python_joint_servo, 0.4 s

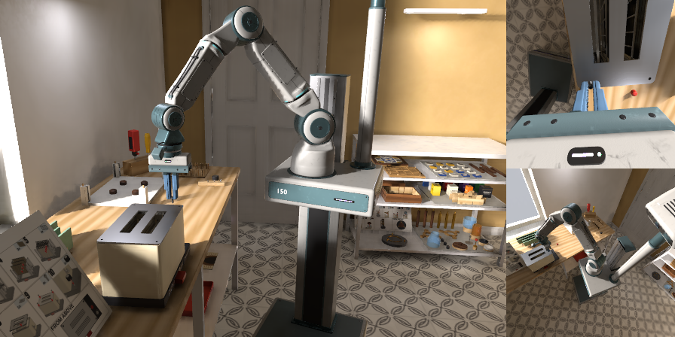R joints 58 33 21 109 -18 41 135, 420 -318 220, -1 0 -100, 32 -95 0, 8. Torso joints 599. Base. Camera 1325 303 623, -89 -36 -29, -38 92 1
arm.servo_j([1.012, 0.584, 0.369, 1.911, -0.316, 0.708, 2.359])
arm.gripper.move(0.008)
torso.move(0.599)
base.move(0.000, 0.000, 0.000)

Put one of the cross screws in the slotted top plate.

arm.servo_j([0.773, 0.703, 0.364, 1.663, -0.317, 0.835, 2.540])
arm.gripper.move(0.000)
